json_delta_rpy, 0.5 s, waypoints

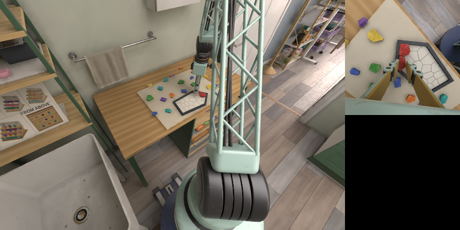R 597 -484 68, 0 0 -100, -59 80 0, 27. Base. Camera 41 164 784, 50 -38 -77, -60 -80 0

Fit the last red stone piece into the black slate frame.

{"arm": {"position": {"x": 1.0, "y": -3.3, "z": -13.8}, "grip": 0.08}}
